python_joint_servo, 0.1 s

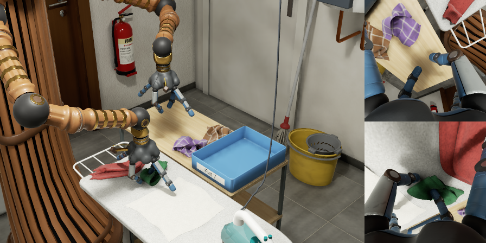R joints 34 68 -116 96 67 -64 -9, 585 -65 904, -3 10 -99, 18 98 9, 44, tips 0 -32 178, 146 0 158, 0 32 179, -146 0 158. L joints 66 68 -110 126 60 -89 146, 495 242 1038, 0 0 -100, -15 -99 0, 34, tips 0 27 179, 146 0 157, 0 -27 179, -146 0 158. Torso joints 560. Base. Camera 1538 -1377 2124, -44 74 -52, 87 50 -2
right.servo_j([0.600, 1.192, -2.026, 1.679, 1.177, -1.112, -0.161])
right.gripper.move(0.044)
right.move_thumb(0.000, -0.032, 0.178)
right.move_index(0.146, 0.000, 0.158)
right.move_middle(0.000, 0.032, 0.179)
right.move_ring(-0.146, 0.000, 0.158)
left.servo_j([1.150, 1.179, -1.916, 2.204, 1.050, -1.546, 2.546])
left.gripper.move(0.034)
left.move_thumb(0.000, 0.027, 0.179)
left.move_index(0.146, 0.000, 0.157)
left.move_middle(0.000, -0.027, 0.179)
left.move_ring(-0.146, 0.000, 0.158)
torso.move(0.560)
base.move(0.000, 0.000, 0.000)

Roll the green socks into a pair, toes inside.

right.servo_j([0.615, 1.186, -2.032, 1.676, 1.181, -1.090, -0.179])
right.gripper.move(0.041)
right.move_middle(-0.001, 0.030, 0.179)
right.move_ring(-0.146, 0.000, 0.157)
left.servo_j([1.149, 1.179, -1.915, 2.203, 1.052, -1.547, 2.547])
left.move_ring(-0.146, 0.000, 0.157)
